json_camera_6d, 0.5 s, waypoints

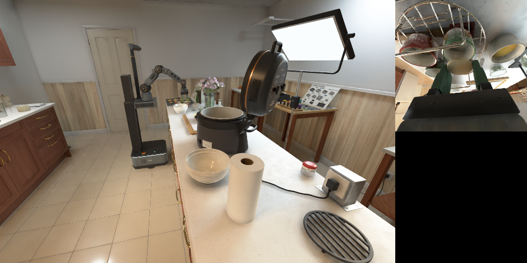R -160 -420 2069, 10 99 7, 97 -11 21, 45. Base. Camera 545, -1 -92 -40
{"arm": {"position": [-0.160, -0.420, 2.069], "rotation": [-0.213, -0.046, 0.976, 0.972, -0.109, 0.207], "gripper": 0.045}, "base": [0.000, 0.000, 0.000]}

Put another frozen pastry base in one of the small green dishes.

{"arm": {"position": [-0.159, -0.398, 2.075], "rotation": [-0.213, -0.046, 0.976, 0.972, -0.109, 0.207], "gripper": 0.043}, "base": [0.000, 0.000, 0.000]}
